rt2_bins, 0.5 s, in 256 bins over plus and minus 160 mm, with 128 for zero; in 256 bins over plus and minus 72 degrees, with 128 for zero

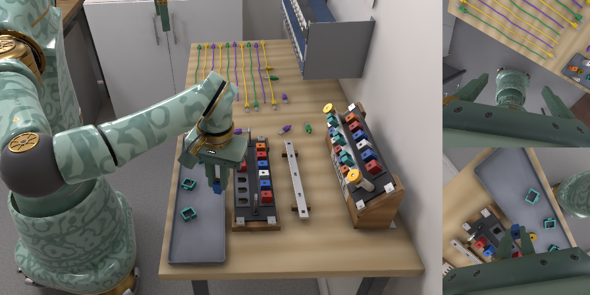R 470 -470 74, -1 1 -100, -81 59 1, 16. L 457 48 228, 0 0 -100, 0 -100 0, 110. Camera 360 -968 625, 18 72 -67, 96 -27 -4

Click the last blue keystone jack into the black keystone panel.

0 168 151 127 127 128 30 254 128 128 128 128 128 128 0
